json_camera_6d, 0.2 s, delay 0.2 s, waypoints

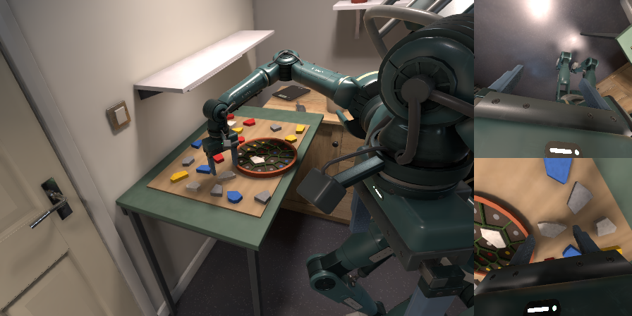R -43 29 981, 10 83 55, -84 37 -40, 75. L 155 114 306, 10 83 56, -6 -55 83, 110. Base. Camera 626, -10 -83 -55
{"right": {"position": [-0.043, 0.029, 0.981], "rotation": [0.532, 0.425, -0.732, -0.841, 0.370, -0.396], "gripper": 0.075}, "left": {"position": [0.155, 0.114, 0.306], "rotation": [-0.994, 0.112, 0.007, -0.056, -0.552, 0.832], "gripper": 0.110}, "base": [0.000, 0.000, 0.000]}

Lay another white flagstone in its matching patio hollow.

{"right": {"position": [-0.041, 0.051, 0.998], "rotation": [0.532, 0.425, -0.732, -0.840, 0.371, -0.396], "gripper": 0.075}, "left": {"position": [0.156, 0.114, 0.305], "rotation": [-0.994, 0.112, 0.007, -0.056, -0.552, 0.832], "gripper": 0.110}, "base": [0.000, 0.000, 0.000]}
